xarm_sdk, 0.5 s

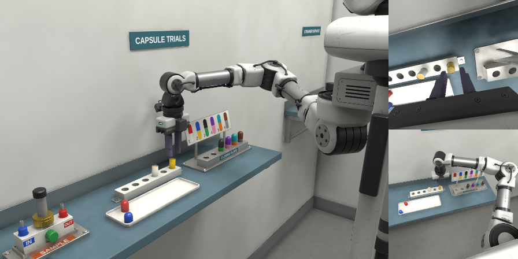R 712 147 81, 0 0 -100, 1 -100 0, 29. Base. Camera -37 940 484, 61 -74 -29, -77 -64 0
arm.set_servo_cartesian([711.6, 146.5, 80.5, -179.7, 0.0, 0.5])
arm.set_gripper_position(225)
base.move(0.0, 0.0, 0.0)

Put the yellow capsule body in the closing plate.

arm.set_servo_cartesian([713.5, 152.3, 75.4, -179.6, -0.1, 0.5])
base.move(0.0, 0.1, 0.0)
